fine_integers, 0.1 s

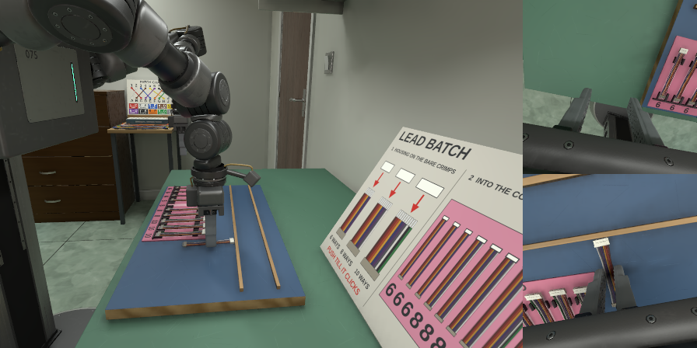R 528 -191 33, 0 0 -100, 20 -98 0, 13. L 369 257 121, 0 0 -100, 13 -99 0, 50. Camera 625 -760 339, 1 96 -28, 100 0 2
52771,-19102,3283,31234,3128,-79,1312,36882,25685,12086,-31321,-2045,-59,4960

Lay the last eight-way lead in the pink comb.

52538,-18544,4766,31230,3129,-60,0,36883,25692,12086,-31321,-2045,-61,4960
